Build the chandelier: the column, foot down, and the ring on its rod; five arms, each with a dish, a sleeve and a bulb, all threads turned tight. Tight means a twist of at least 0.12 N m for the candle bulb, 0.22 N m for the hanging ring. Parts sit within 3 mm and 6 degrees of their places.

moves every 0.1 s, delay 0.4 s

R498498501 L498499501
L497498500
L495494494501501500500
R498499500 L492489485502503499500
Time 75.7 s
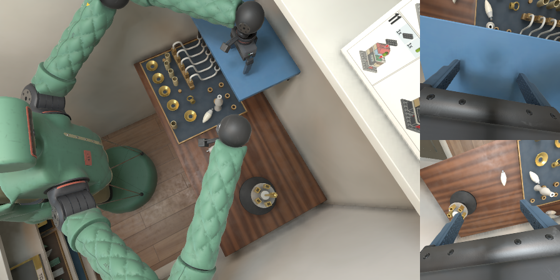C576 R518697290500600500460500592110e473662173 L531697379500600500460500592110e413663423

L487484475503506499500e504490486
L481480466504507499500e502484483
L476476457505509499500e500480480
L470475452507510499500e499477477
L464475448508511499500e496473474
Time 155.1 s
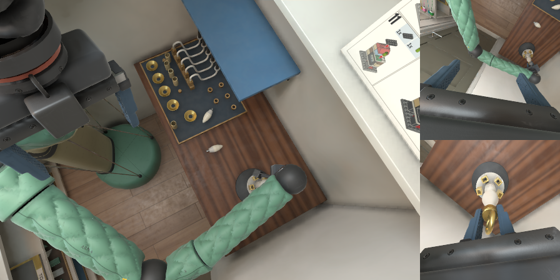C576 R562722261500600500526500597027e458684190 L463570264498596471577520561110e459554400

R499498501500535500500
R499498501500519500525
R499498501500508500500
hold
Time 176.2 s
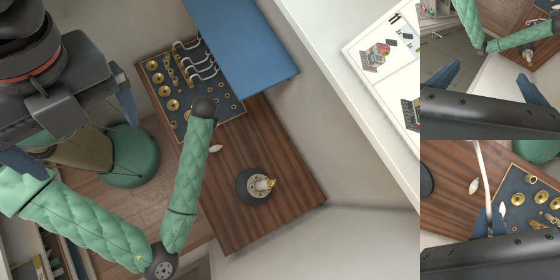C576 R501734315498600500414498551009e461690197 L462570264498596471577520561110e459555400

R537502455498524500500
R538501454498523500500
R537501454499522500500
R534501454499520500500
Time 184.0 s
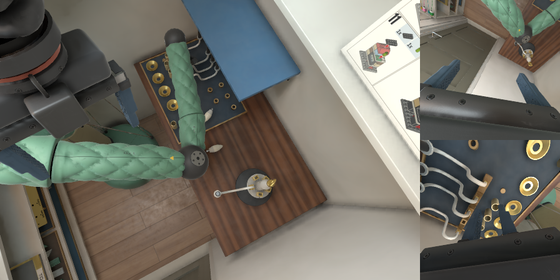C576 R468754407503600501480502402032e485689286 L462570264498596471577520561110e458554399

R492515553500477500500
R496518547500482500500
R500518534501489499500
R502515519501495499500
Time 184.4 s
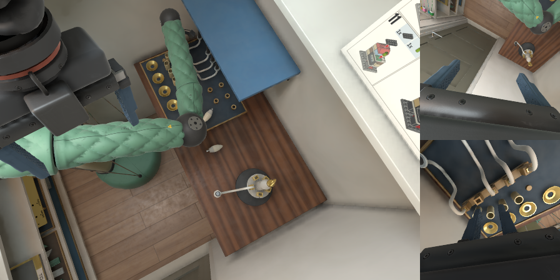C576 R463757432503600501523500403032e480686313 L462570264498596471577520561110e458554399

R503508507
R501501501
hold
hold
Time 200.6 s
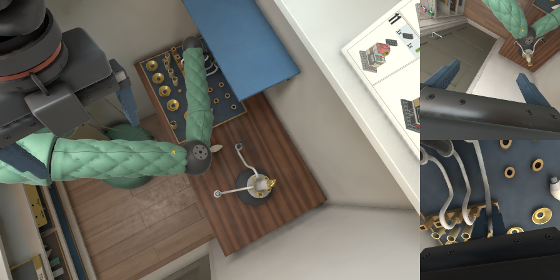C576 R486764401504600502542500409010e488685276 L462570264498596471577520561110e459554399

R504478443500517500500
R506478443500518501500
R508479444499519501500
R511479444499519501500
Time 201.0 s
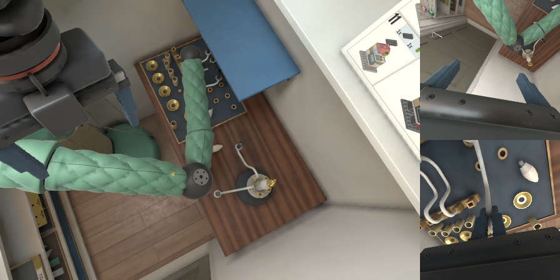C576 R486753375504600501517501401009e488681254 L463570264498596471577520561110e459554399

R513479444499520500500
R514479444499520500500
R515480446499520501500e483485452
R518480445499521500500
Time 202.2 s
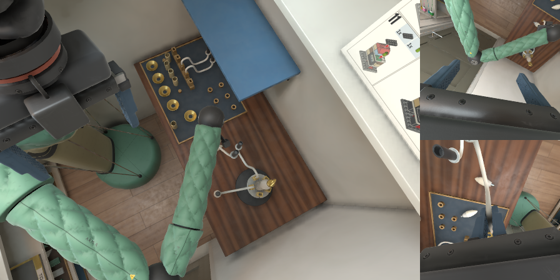C576 R509730300501600498431499427009e464664187 L462570264498596471577520561110e459555400

R532491449498521499500
R533495452498520500500
R536497452499520499500
R537502455499518499500e497498497
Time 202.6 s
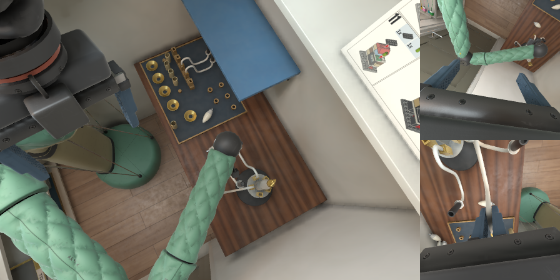C576 R522725277500600497411499454009e454658174 L462570264498596471577520561110e459555400

R538506457498518499500e503498502
R540512462498519499500
R540519467499518499500
R536524476499515498500
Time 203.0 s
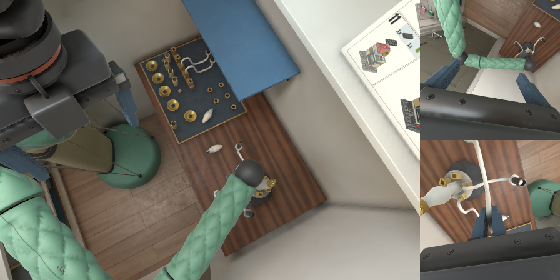C576 R536725257499600496402498478009e449656170 L463570264498596471577520561110e459555400

R528525487499511498500
R518520498499507499500
R510515504
R504506505
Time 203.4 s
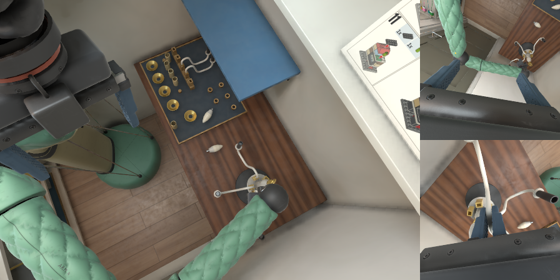C576 R554734242499600495400499505009e452659173 L463570264498596471577520561110e459555400

R500501503500500499500
hold
R498498501
hold
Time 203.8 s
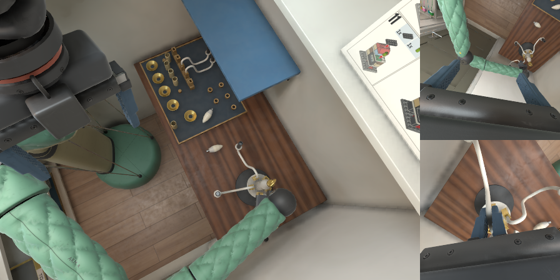C576 R560741241499600494401500512009e455662177 L463570264498596471577520561110e458554400

hold
hold
R499497502
hold
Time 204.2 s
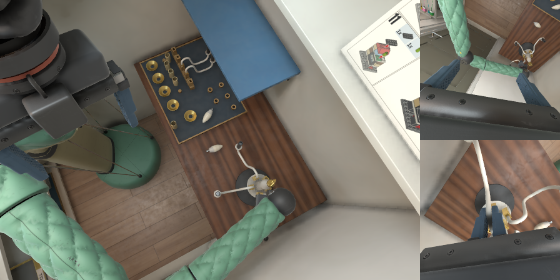C576 R560741242500600495401500512009e455662177 L462570264498596471577520561110e458555400

hold
hold
R498506501
R498514500
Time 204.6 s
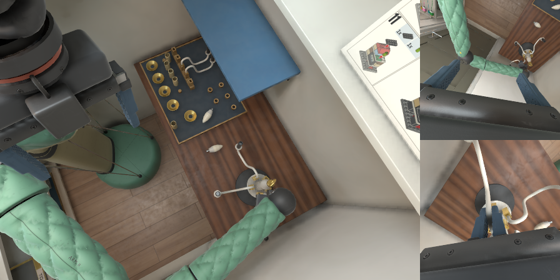C576 R560741242500600495401500512009e455662177 L463570264498596471577520561110e458555400

R499514500
R499510501
R499504502499500500500
hold
hold
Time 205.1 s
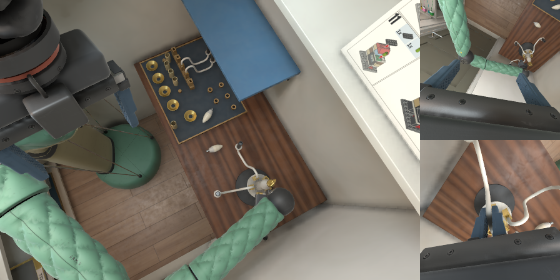C576 R560745242500600495401500512009e455665178 L462570264498596471577520561110e458555400

hold
hold
hold
R499509501e508505510
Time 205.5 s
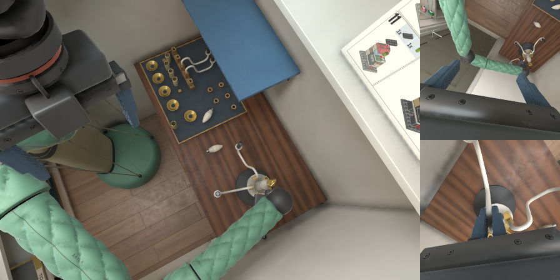C576 R560748242499600494401500512009e455665178 L462570264498596471577520561110e458555400

R499520501e507509511
R499521501
R498516500
R498508500
hold
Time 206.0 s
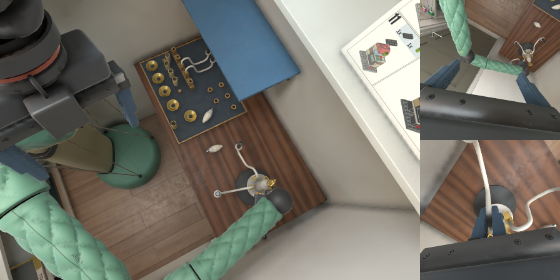C576 R560752242499600494401500512009e456666179 L462570264498596471577520561110e459554400

hold
hold
R499501501500500501522
hold
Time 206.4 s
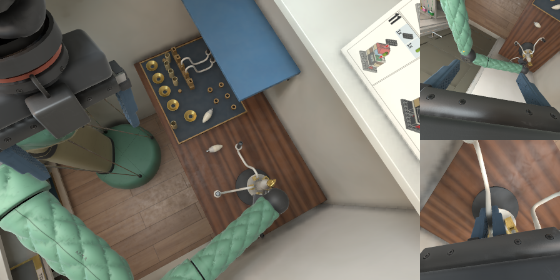C576 R560757242500600494401500512010e456668180 L462570264498596471577520561110e459554400

hold
hold
R498495501
R497486497
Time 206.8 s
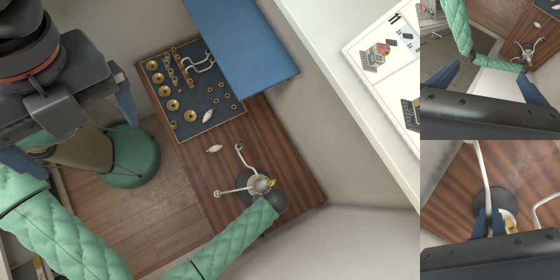C576 R560757242499600494401500512012e456668180 L462570264498596471577520561110e459555400

R496478493
R494473491
R489472494
R477473501
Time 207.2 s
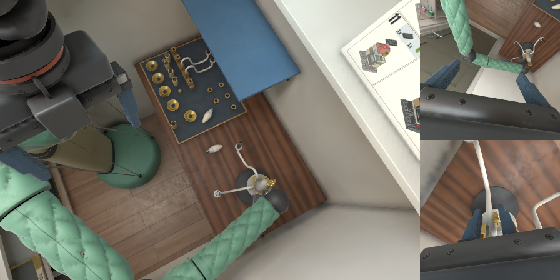C576 R560757242499600494401499512032e456668179 L463570264498596471577520561110e458554400

R466474509500499500500e489490487
R458477520500494500500e491490489
R454481530500489501500
R453488537500484501500
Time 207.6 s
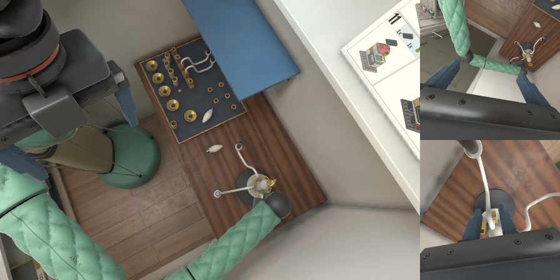C576 R556746238499600494401500512032e451663173 L462570264498596471577520561110e458554400

R457493542500480502500
R460498545501478502500
R462502548501476502500
R466504549501475502500e516508516
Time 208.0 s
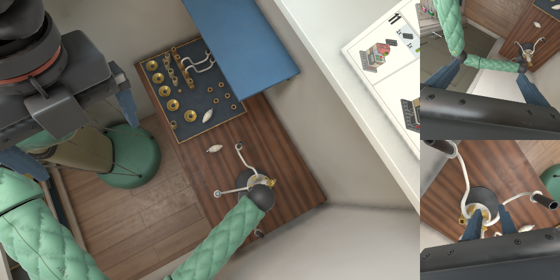C576 R538737248500600494400500500032e446659168 L462570264498596471577520561110e459555401

R469505551501475501500e520507520
R470506553501474501500
R470508554501473501500
R472509554501473501500
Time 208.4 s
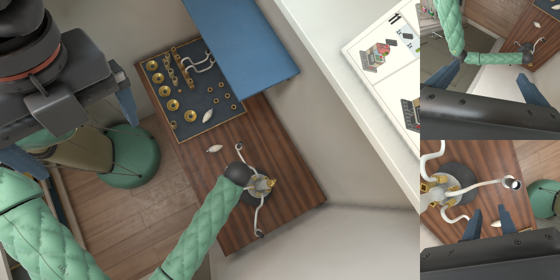C576 R521738268500600495406498466032e449662171 L463570264498596471577520561110e459555400

R474509555501473501500
R477509554501474500500
R478510554500474500500e527511539
R479510554500474501500
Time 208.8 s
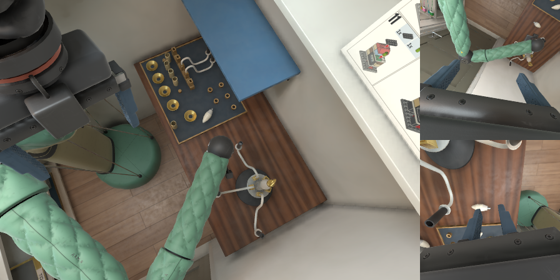C576 R507742294500600496431497428032e459667182 L462570264498596471577520561110e459555400

R479510557501473500500
R480510557501474500500
R481510556501476500500
R483510556501477500500
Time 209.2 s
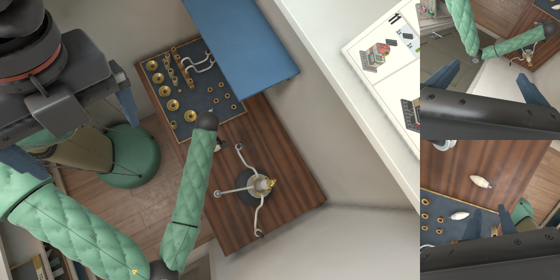C576 R499746314501600496460497408032e470672199 L463570264498596471577520561110e459555400

R483510557501477500500e519508553
R485509556500479500500
R486509557500480500500
R487509556501482499500
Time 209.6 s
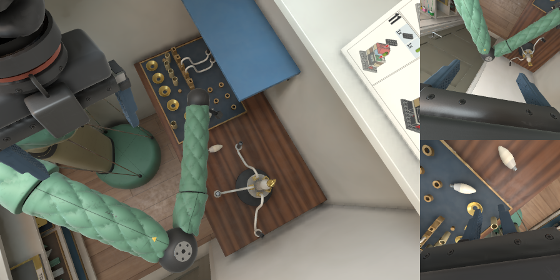C576 R491751340502600498499498400032e480678221 L463570264498596471577520561110e458554399

R487508557501485499500
R488508558501489499500
R490507557501493499500
R491507557501496500500
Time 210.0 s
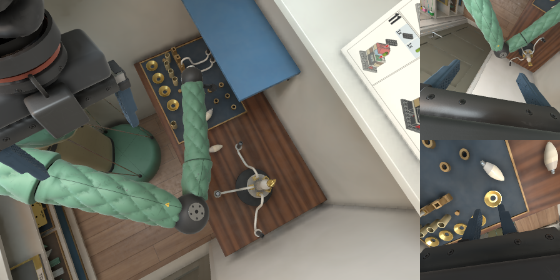C576 R485757368502600499533498406032e487680245 L463570264498596471577520561110e459554399

R492507559
R494506554501500499500
R496506549
R500508533
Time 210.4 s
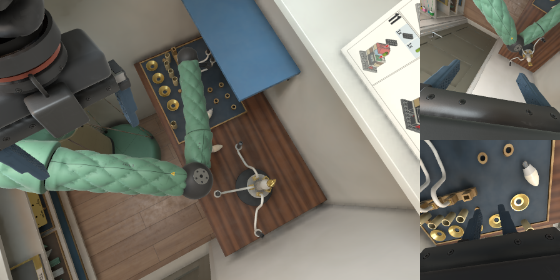C576 R481760390503600500545499411032e488685270 L462570264498596471577520561110e458554399

R501509519e495504520
R501506507
hold
hold
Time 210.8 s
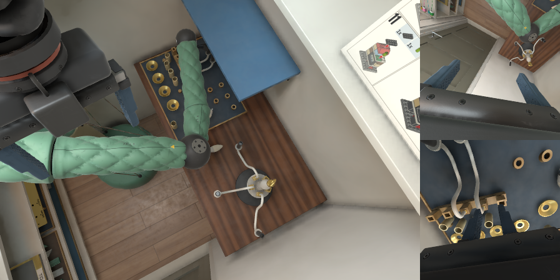C576 R480765414503600501545499411032e485688290 L462570264498596471577520561110e458554399

hold
hold
hold
R499499499
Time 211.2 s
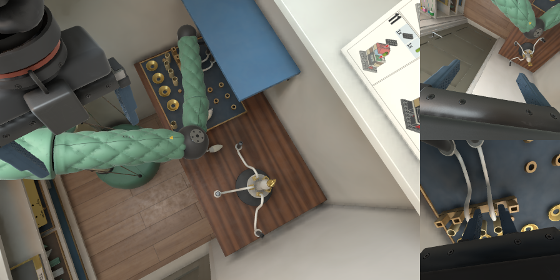C576 R480767416503600501545499411032e485688292 L462570264498596471577520561110e459554399

R499499498
hold
hold
hold
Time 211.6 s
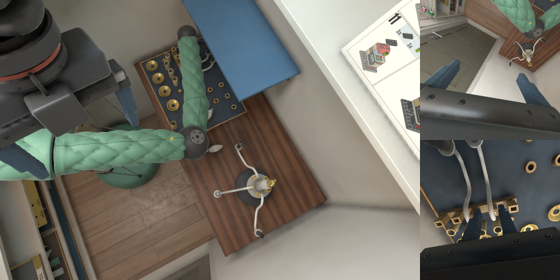C576 R480767416503600501545500411032e485688292 L462570264498596471577520561110e458554399

R499509500
R500519500
R500523500
R500520500
R499512500
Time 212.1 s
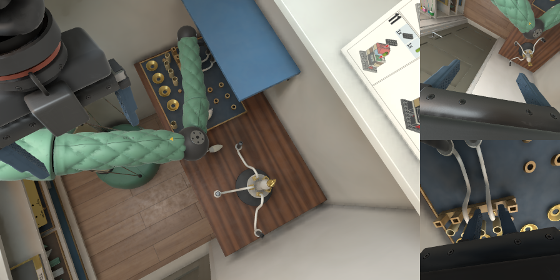C576 R480768415503600501545500411032e484689292 L462570264498596471577520561110e459554399

R499503500
hold
R499498499501500500468
hold
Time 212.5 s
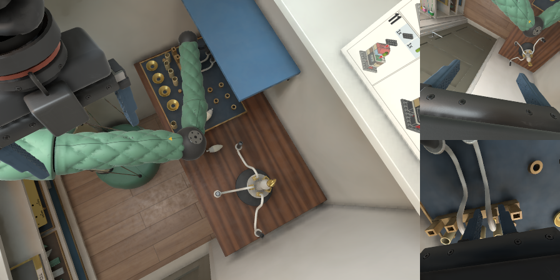C576 R481777416503600501545500411032e482693293 L462570264498596471577520561110e459554399

R499499500
hold
hold
hold
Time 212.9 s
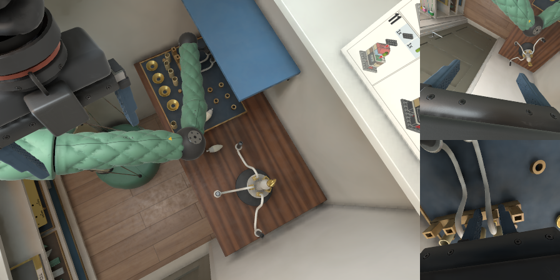C576 R481777415503600502545500411013e482693292 L462570264498596471577520561110e459554399

R499488500
R499477500
R498471499
R496470497
R489472486500501500500
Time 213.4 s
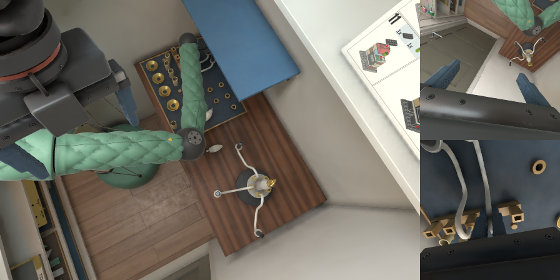C576 R481777416503600502545500411010e482693292 L462570264498596471577520561110e459554399

R482476474499503500500
R481479459500504500500e507493463
R483479449500504500500
R487478443500505500500
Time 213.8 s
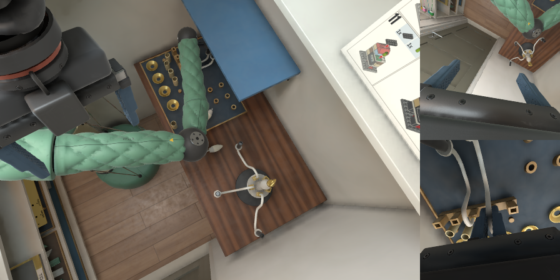C576 R479763413503600502545500410010e485688288 L462570264498596471577520561110e459554399

R492478443500506501500
R496477443499506501500
R498477443499505500500
R501476444499505500500
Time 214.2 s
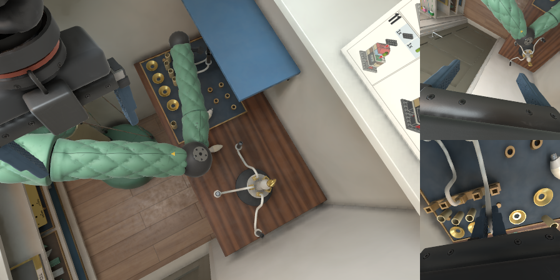C576 R472755396504600502540500408009e488684268 L462570264498596471577520561110e459554399

R504475444500506500500
R506476446500506500500
R509475445499506500500
R511474445499506500500
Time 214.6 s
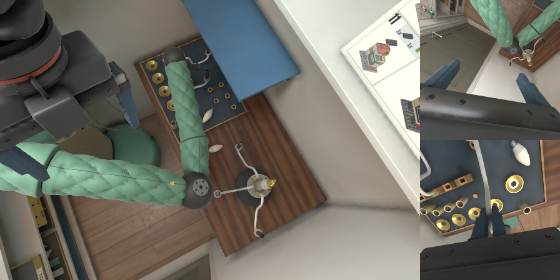C576 R471746370504600502532501405009e487678243 L463570264498596471577520561110e459554399

R513475447499506500500
R515474448499506500500
R517473448500506500500e476475447
R518474449500507500500e474474449
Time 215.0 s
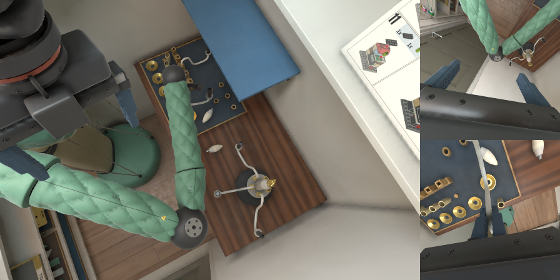C576 R475735345504600502523501403009e481670217 L462570264498596471577520561110e459554399

R520475449499507500500
R522475451499506500500
R524475451499506500500
R525476452499507499500
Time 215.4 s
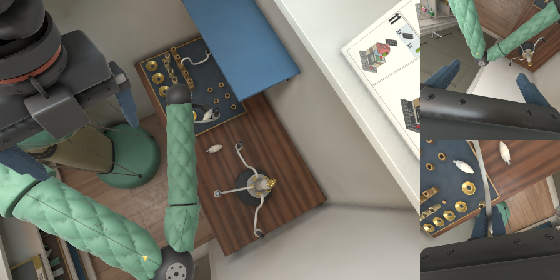C576 R483723318504600501512501401009e471659194 L463570264498596471577520561110e459555400

R527477452500507499500
R529478453500506500500
R531478452499507500500e476485477
R533480454499507499500e480486482
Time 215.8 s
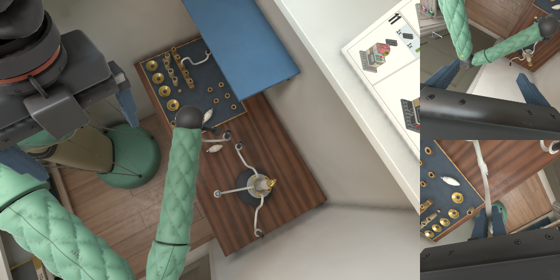C576 R492714299503600500503500400009e457650176 L462570264498596471577520561110e459555400

R535482456500506499500
R538484456500507499500
R540487458499507499500
R543492460499506499500
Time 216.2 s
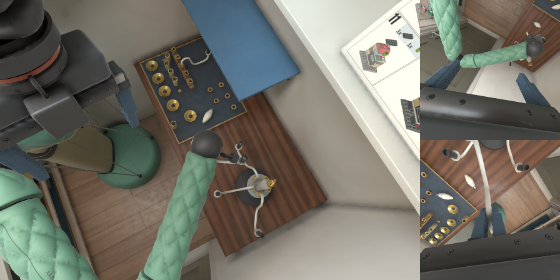C576 R508704274504600500491500400009e445644165 L462570264498596471577520561110e459554400

R545496463499506499500
R548502466499507499500e511500508
R549508471500507499500e516502512
R549516478500506499500e521508517
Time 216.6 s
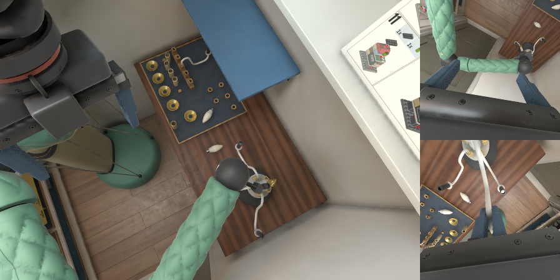C576 R526699255504600500482500402009e440642161 L462570264498596471577520561110e459555400

R549524484499506499500e527513523
R546533494499506498500e531517528
R544540502499506498500e533519532
R537543510499505499500
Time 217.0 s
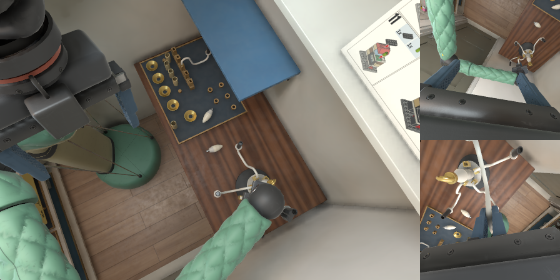C576 R545702242504600500473501404009e445642164 L463570264498596471577520561110e459555401

R531545517499505499500
R527546524500504499500
R522542528500503499500
R515531526
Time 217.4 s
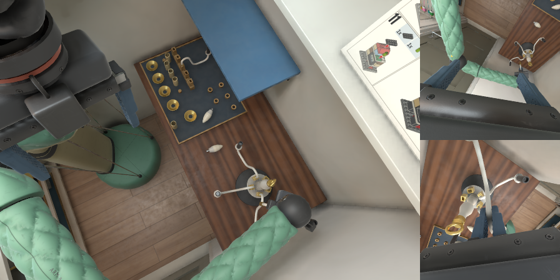C576 R566717239504600499464500407009e457649175 L463570264498596471577520561110e458555400

R509521522499501499500e519512529
R503509513e513507520
R499501505500500499500
R498498502
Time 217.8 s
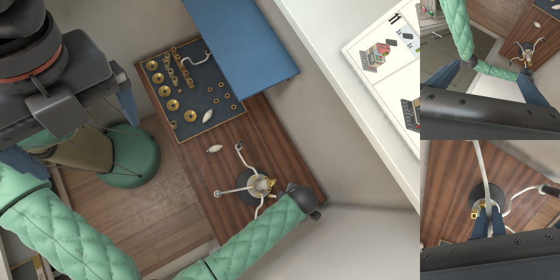C576 R578737248504600498459500409009e467658189 L463570264498596471577520561110e458554400

hold
hold
hold
R499498503
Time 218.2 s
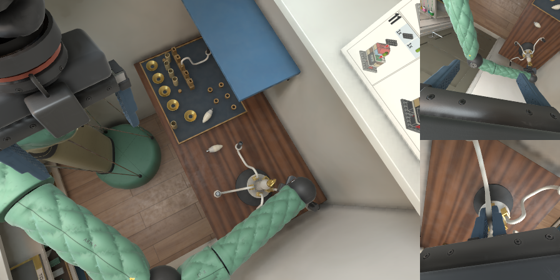C576 R580741252505600498458500409009e469659191 L462570264498596471577520561110e458554400

R499498503
hold
hold
R498505501
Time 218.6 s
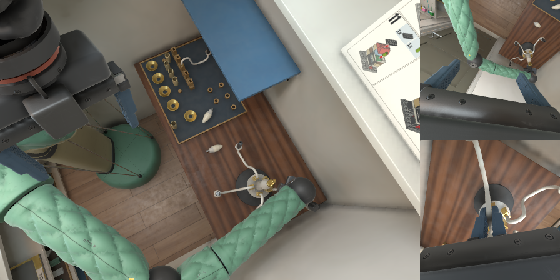C576 R580741253504600498458500409009e469659191 L463570264498596471577520561110e458554400

R498513501
R499515501
R499511501
R499504501
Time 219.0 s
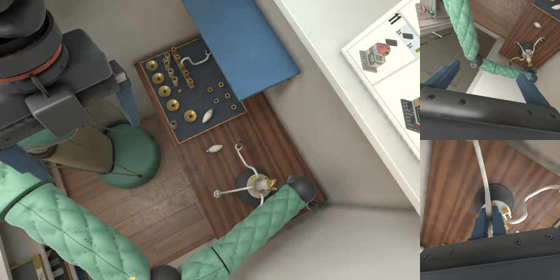C576 R580742253505600498458500409009e469659192 L462570264498596471577520561110e458554400

hold
hold
hold
hold
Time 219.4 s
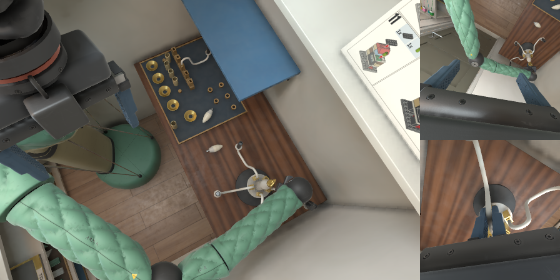C576 R580748253504600498458500409010e469662193 L463570264498596471577520561110e458554400

hold
R499497500
hold
hold
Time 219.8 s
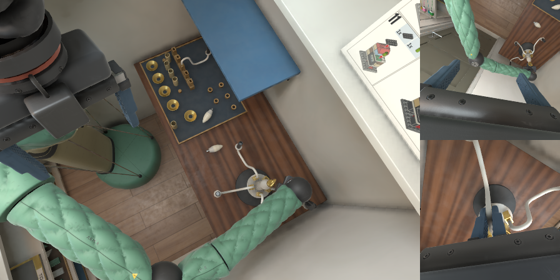C576 R580748253505600498458500409009e469662193 L462570264498596471577520561110e458554400

hold
R498508501
R498518501
R499522501
R499517501
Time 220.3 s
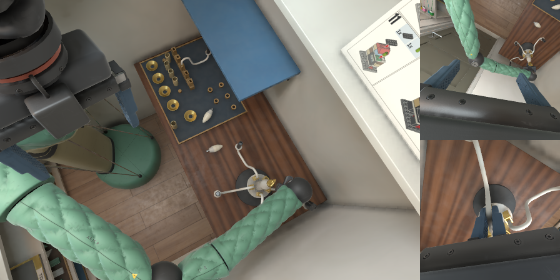C576 R580748253504600498458500409009e469662193 L463570264498596471577520561110e458554400

R498509501499500499500
hold
hold
hold
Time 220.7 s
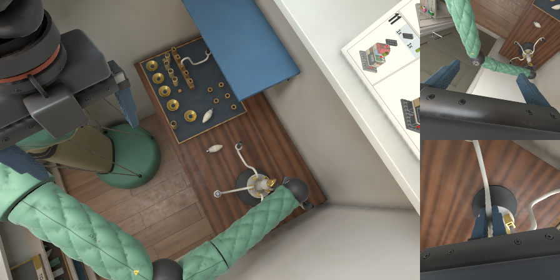C576 R580756253504600498458500409010e469666195 L462570264498596471577520561110e458554400

R498500501500500501522
hold
hold
hold
